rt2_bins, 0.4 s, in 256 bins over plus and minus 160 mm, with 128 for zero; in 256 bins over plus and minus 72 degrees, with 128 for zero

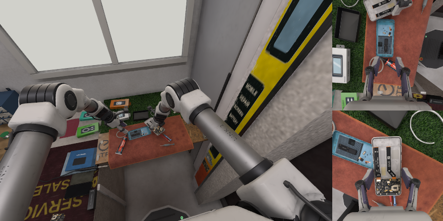R 670 -70 58, 28 17 -95, 50 -87 0, 71. L 654 124 120, 4 -37 -93, -99 -11 0, 40. Camera 135 -18 807, 65 -16 -74, -23 -97 0

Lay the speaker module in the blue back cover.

0 139 107 129 128 128 94 93 128 129 128 128 128 128 148
